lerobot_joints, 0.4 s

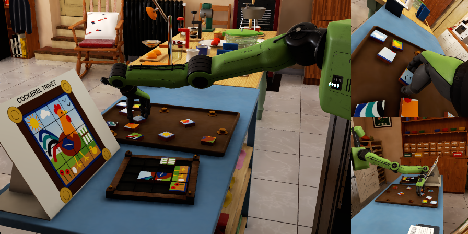R joints 47 53 29 -107 115, 333 -695 23, 0 0 -100, -97 -26 0, 55, tips 15 12 124, 24 82 126, 6 82 125, -10 40 66. Torso joints 620. Base. Camera 1119 537 605, -58 -73 -37, -79 62 1
{"j1.pos": 47.1, "j2.pos": 53.2, "j3.pos": 28.6, "j4.pos": -107.3, "j5.pos": 115.3, "grip.pos": 57, "thumb_x.pos": 15.0, "thumb_y.pos": 11.8, "thumb_z.pos": 124.5, "index_x.pos": 23.8, "index_y.pos": 81.5, "index_z.pos": 125.9, "middle_x.pos": 6.1, "middle_y.pos": 81.7, "middle_z.pos": 125.3, "ring_x.pos": -9.9, "ring_y.pos": 40.4, "ring_z.pos": 66.1, "t1.pos": 619.9, "forward.pos": 0.0, "left.pos": 0.0, "turn_left.pos": 0.0}

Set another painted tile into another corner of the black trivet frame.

{"j1.pos": 46.9, "j2.pos": 53.1, "j3.pos": 28.3, "j4.pos": -106.9, "j5.pos": 115.5, "grip.pos": 49, "thumb_x.pos": 15.0, "thumb_y.pos": 16.3, "thumb_z.pos": 124.5, "index_x.pos": 23.8, "index_y.pos": 77.0, "index_z.pos": 125.9, "middle_x.pos": 6.0, "middle_y.pos": 77.2, "middle_z.pos": 125.3, "ring_x.pos": -9.9, "ring_y.pos": 40.5, "ring_z.pos": 65.8, "t1.pos": 621.4, "forward.pos": 0.0, "left.pos": 0.0, "turn_left.pos": 0.0}
